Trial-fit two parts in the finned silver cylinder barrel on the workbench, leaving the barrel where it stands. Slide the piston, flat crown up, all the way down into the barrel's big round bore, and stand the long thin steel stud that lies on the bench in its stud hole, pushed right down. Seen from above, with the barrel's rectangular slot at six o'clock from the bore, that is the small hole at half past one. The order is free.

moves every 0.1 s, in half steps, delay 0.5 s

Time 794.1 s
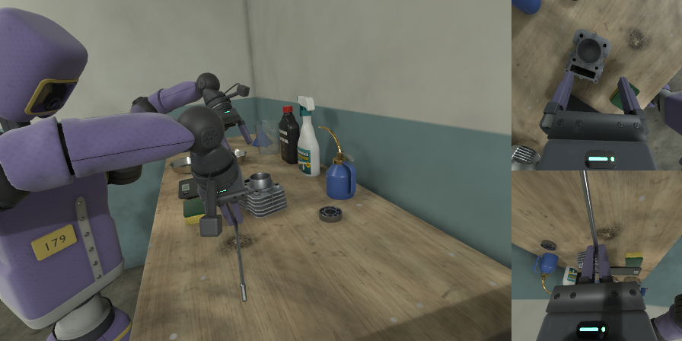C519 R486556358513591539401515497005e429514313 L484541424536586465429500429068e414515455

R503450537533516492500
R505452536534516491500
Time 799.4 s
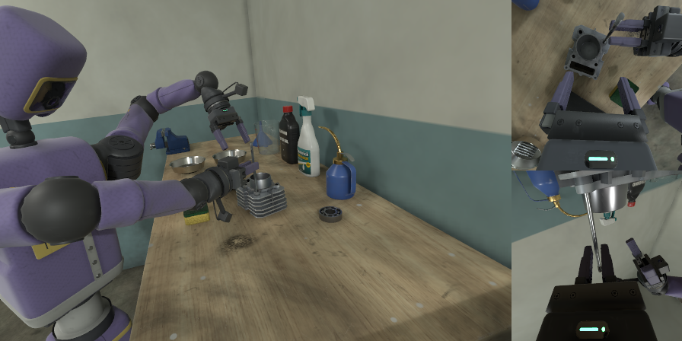C519 R494551408564499576424500564020e436533326 L484541424536587465429500429068e414514455

R459480454
R455472450
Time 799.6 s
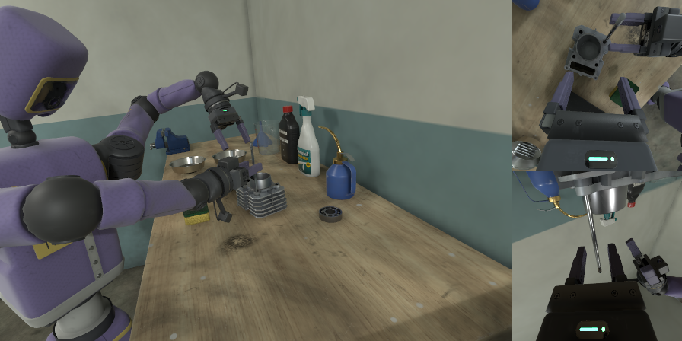C519 R494551408564499576424500564032e436532326 L484541424536587465429500429068e414514455

R460474459
R471478471
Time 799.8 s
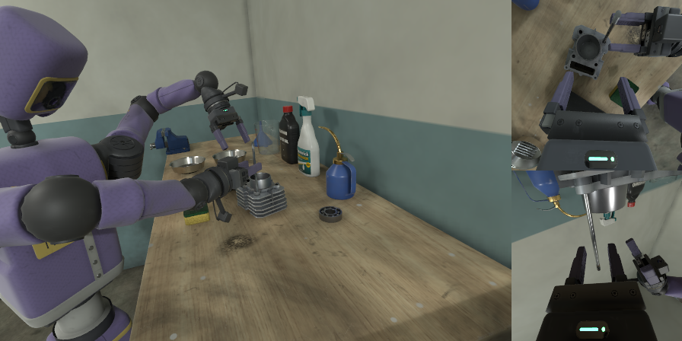C519 R494551408564499576424500564032e436532325 L484541424536587465429500429068e414514455

R484486484
hold
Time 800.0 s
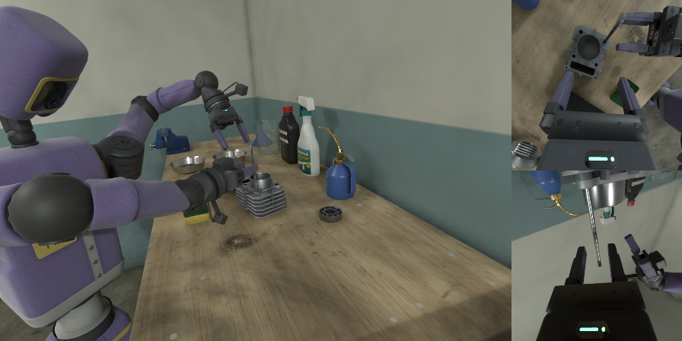C519 R491550404564499576424500564032e435530321 L484541424536586465429500429068e414514455

hold
hold
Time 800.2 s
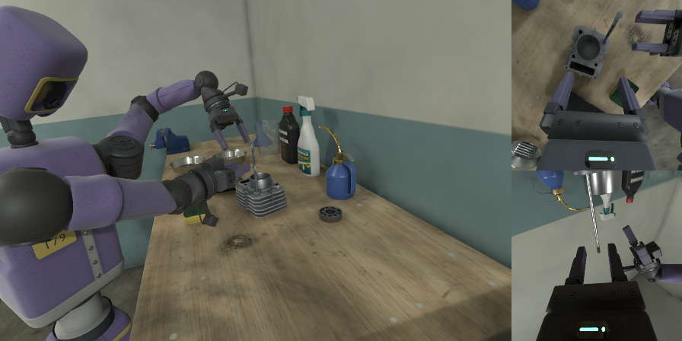C519 R485546397565499576424500565032e433524313 L484541424536586465429500429068e414514455

hold
hold
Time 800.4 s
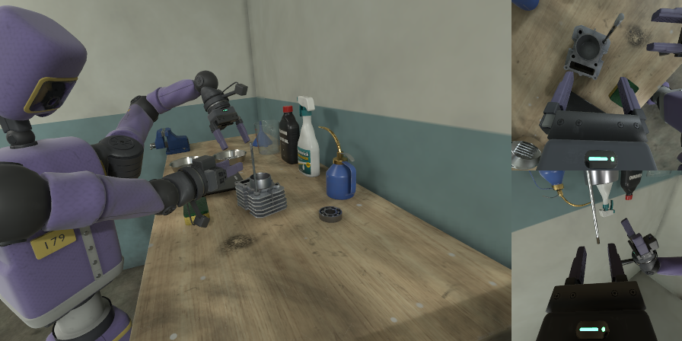C519 R483545395565499576424500565032e432523311 L484541424536586465429500429068e414514455

hold
hold
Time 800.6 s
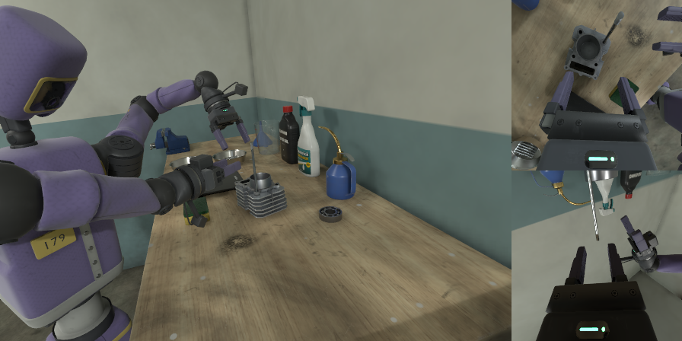C519 R483544394565499576424500565032e432522311 L484541424536586465429500429068e414514455

hold
hold
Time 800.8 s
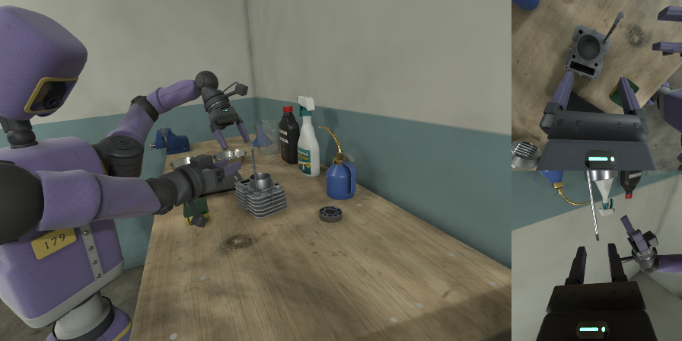C519 R483544394564499576424500564032e432523311 L484541424536586465429500429068e414514455

hold
hold
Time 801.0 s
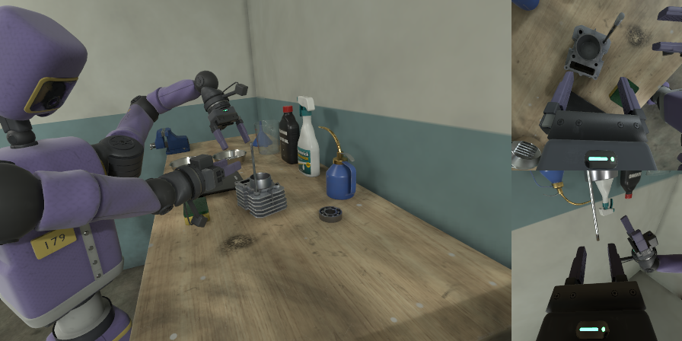C519 R483544394564499576424500564032e432523311 L484541424536586465429500429068e414514455

hold
hold
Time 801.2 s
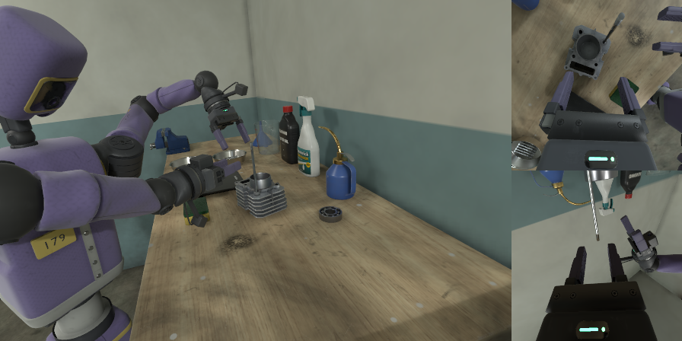C519 R483544394564499576424500564032e432523311 L484541424536587465429500429068e414514455

hold
hold
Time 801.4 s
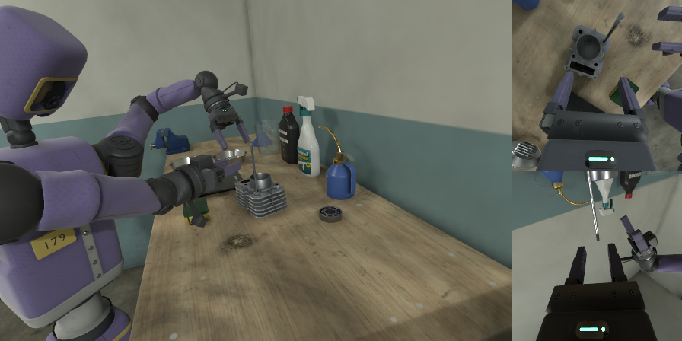C519 R483544394564499576424500564032e432523311 L484541424536587465429500429068e414514455

hold
hold
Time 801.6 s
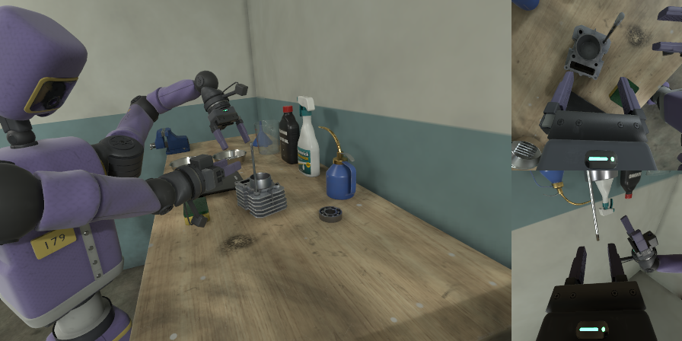C519 R483544394564499576424500564032e432523311 L484541424536587465429500429068e414514455

hold
hold
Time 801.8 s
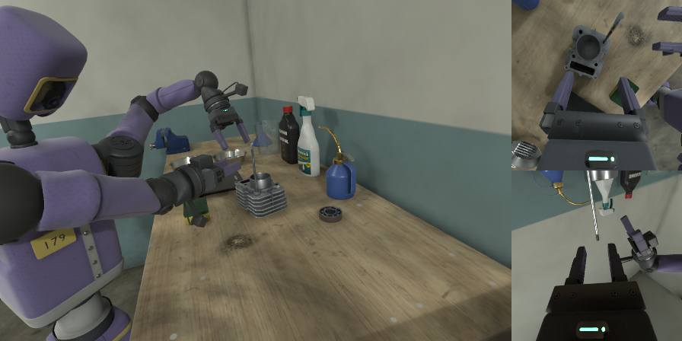C519 R483544394564499576424500564032e432523311 L484541424536587465429500429068e414514455

hold
hold
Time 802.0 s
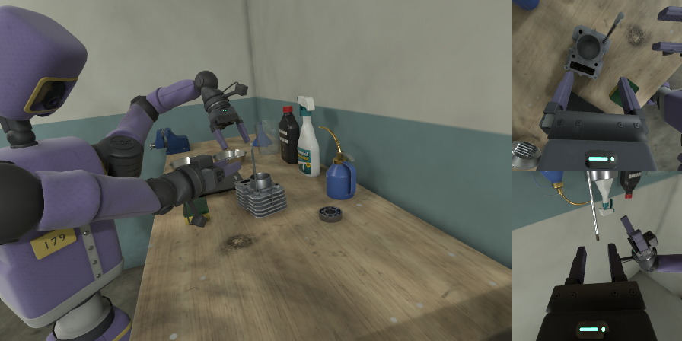C519 R483544394564499576424500564032e432523311 L484541424536587465429500429068e414514455

hold
hold
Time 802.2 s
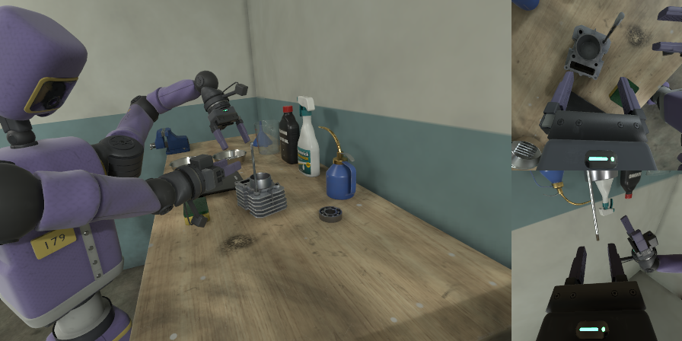C519 R483544394564499576424500564032e432523311 L484541424536587465429500429068e414514455

done
